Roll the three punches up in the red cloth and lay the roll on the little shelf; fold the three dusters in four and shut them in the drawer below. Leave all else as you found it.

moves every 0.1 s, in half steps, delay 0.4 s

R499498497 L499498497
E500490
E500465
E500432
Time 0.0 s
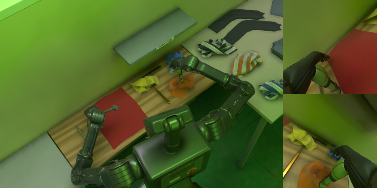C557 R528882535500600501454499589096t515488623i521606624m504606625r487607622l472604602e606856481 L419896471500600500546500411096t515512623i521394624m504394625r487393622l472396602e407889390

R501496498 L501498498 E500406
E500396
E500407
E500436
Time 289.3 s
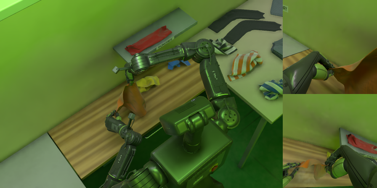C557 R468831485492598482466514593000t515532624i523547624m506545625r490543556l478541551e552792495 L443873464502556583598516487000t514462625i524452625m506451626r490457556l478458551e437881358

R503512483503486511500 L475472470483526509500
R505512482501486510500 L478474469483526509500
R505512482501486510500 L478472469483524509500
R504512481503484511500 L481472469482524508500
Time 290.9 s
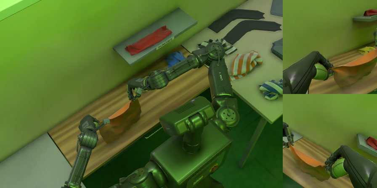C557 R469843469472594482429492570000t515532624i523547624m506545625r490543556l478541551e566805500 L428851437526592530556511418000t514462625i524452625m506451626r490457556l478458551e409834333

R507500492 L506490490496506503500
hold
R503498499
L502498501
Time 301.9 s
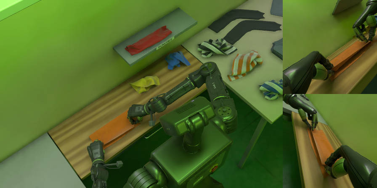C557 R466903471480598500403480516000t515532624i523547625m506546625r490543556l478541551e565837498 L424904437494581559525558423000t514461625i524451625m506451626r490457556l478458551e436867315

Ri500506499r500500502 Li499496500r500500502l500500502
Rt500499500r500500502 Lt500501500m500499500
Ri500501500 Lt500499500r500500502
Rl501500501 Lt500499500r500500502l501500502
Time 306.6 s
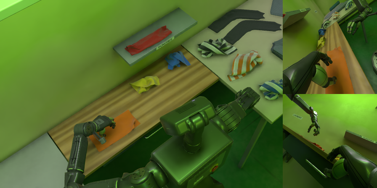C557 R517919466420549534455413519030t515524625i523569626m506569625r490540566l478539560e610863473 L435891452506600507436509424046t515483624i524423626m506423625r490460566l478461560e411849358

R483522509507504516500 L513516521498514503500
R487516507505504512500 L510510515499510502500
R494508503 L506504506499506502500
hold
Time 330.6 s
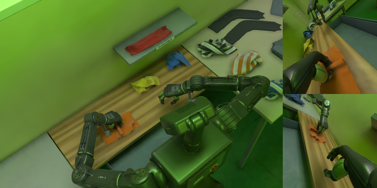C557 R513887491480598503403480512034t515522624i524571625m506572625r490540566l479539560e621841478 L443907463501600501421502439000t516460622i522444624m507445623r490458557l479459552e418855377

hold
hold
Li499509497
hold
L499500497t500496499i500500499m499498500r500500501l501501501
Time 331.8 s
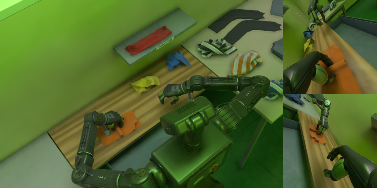C557 R513887491480598503403480512034t515522624i524571625m506572625r490540566l479539560e621841478 L443906463501600501421501439053t515487625i524420626m507419626r490460562l478460556e417855377

L503494502i500502500
L503494502l500501501
hold
L503496499
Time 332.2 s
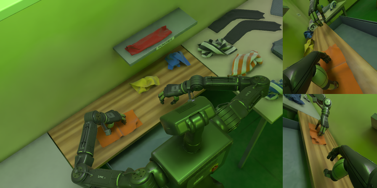C557 R513887491480598503403480512034t515522624i524571625m506572625r490540566l479539560e621840478 L444905464501600501421502439072t515497624i524410626m507410626r490460566l478460558e417854377

hold
hold
hold
hold
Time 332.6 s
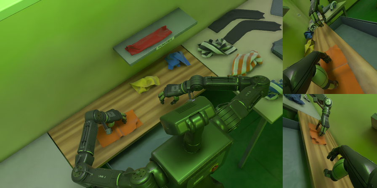C557 R513887491480598503403480512034t515522624i524571625m506572625r490540566l479539560e621840478 L445904465501600501421501439070t515496624i524411625m507410626r490460566l478461559e417854378

hold
L499504497500504500500
L502510497500510500500
L502514497499512502500
L502512497499510502500
L501506498500506500500
hold
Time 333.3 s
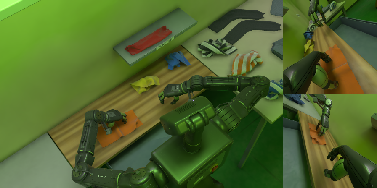C557 R513887491480598503403480512034t515522624i524571625m506572625r490540566l479539560e621840478 L445905465501600501419501442070t515496624i524411625m507410626r490460566l478461559e418854379

hold
Lt500494500i500505500m500505500
hold
Li500505500m500505500
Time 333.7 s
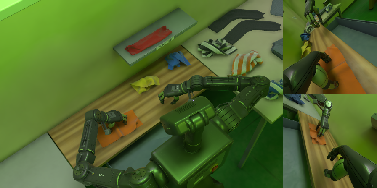C557 R513887491480598503403480512034t515522624i524571625m506572625r490540566l479539560e621840478 L445907465501600500416501446070t515496624i524411625m506411625r490460566l478461559e419855380

Lt500494500i500505500m500505500
Li500505500m500505500
Lt500495500i500505500m500505500
Lt500495500i500505500m500505500
Lt500495500i500505500m500505500
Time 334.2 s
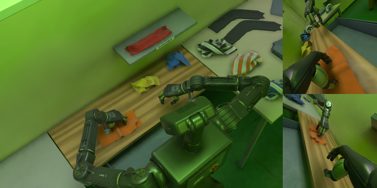C557 R513887491480598503403480512034t515522624i524571625m506572625r490540566l479539560e621841478 L445907465501600500416501446062t515492624i524416625m506415625r490460566l478461559e419855380

Lt500495500i500505500m500505500
Lt500495500i500505500m500505500
Lt500495500i500505500m500505500
Li500505500m500505500
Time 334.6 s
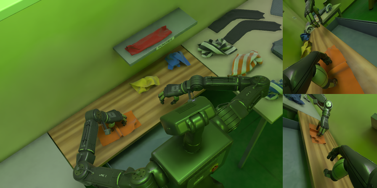C557 R513887491480598503403480512034t515522624i524571625m506572625r490540566l479539560e621841478 L445907465501600500416501446052t515488624i524422625m506421625r490460566l478461559e419855380

Lt500495500i500505500m500505500
Li500505500m500505500
Lt500495500i500506500m500505500
Lt500495500i500506500m500505500
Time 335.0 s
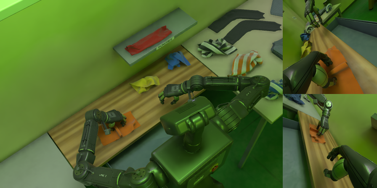C557 R513887491480598503403480512034t515522624i524571625m506572625r490540566l479539560e621841478 L445907465501600500416501446042t515484624i524428625m506427625r490460566l478461559e419855380

Lt500495500i500506500m500505500
Lt500495500i500506500m500505500
Lt500495500i500506500m500505500
Lt500494500i500507500m500505500
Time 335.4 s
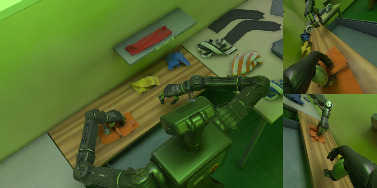C557 R513887491480598503403480512034t515522624i524571625m506572625r490540566l479539560e621841478 L445907465501600500416501446032t515480624i524434626m506433625r490460566l478461559e419855380

Lt500494500i500507499m500505500
Lt500494500i500507499m500505500
Lt500494500i500507500m500505500
Lt500494500m500505500
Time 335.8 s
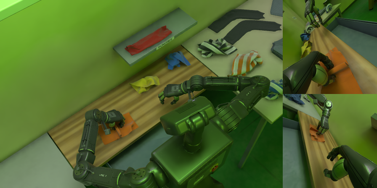C557 R513887491480598503403480512034t515522624i524571625m506572625r490540566l479539560e621841478 L445907465501600500416501446021t515476624i524441626m506439625r490460566l478461559e419855380

Lt500493500i500505499m500505500
Lt500492500i499504499m500505500
Lt501496499m500506500
Lt501490497i498503499m500504498l501500500
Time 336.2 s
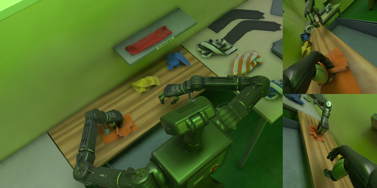C557 R513887491480598503403480512034t515522624i524571625m506572625r490540566l479539560e621841478 L445907465501600500416501446008t515470625i524448626m506446626r490460566l478461559e419855380

Lt502481494i497508497m499507496r500500497l501500498
Lt503474491i497511495m498509494
Lt503473491i497511495m498510494r500500497l501500497
Lr500500497
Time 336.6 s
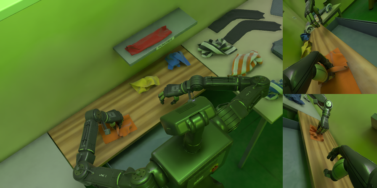C557 R513887491480598503403480512034t515522624i524571625m506572625r490540566l479539560e621841478 L445907465501600500416501446003t515469626i524451625m507450626r490460566l478461559e419855380

Lm502510495r500500497l501500498
Lr500500497l500500498
Lr500500497l500500498
Ll500500498
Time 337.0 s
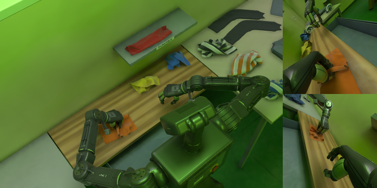C557 R513887491480598503403480512034t515522624i524571625m506572625r490540566l479539560e621841478 L445907465501600500416501446002t515468625i525452625m502451625r490460563l479461556e419855380

Lr500499497l500499498
hold
Ll500499499
Lr499499499l500499499
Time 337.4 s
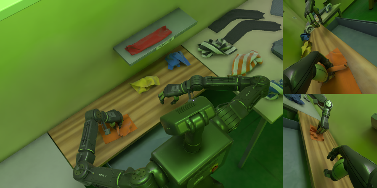C557 R513887491480598503403480512034t515522624i524571625m506572625r490540566l479539560e621841478 L445907465501600500416501446002t516467625i525451625m508451626r491460559l479461554e419855380

hold
Lr499499499l500499499
Lr500499499
Lr500498499
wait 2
L500492496
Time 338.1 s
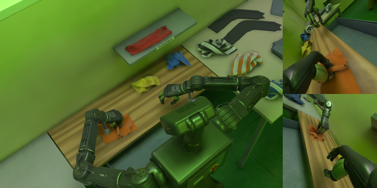C557 R513887491480598503403480512034t515522624i524571625m506572625r490540566l479539560e621841478 L445907465501600501416501446002t516467625i525451625m508451626r490457556l478458551e419855380

L500478496
L500462496500500500500
L499452497
L499450497
L500450496
L500450496
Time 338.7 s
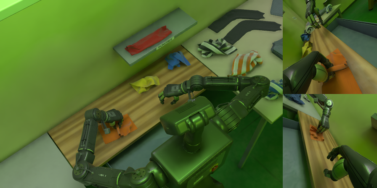C557 R513887491480598503403480512034t515522624i524571625m506572625r490540566l479539560e621841478 L445903464501600500416501446002t516467625i525451625m508450626r490457556l478458551e418853380

L500452496
L502452492500498500500e489476499
L504452489e487472495
L506452485500498500500e489478491
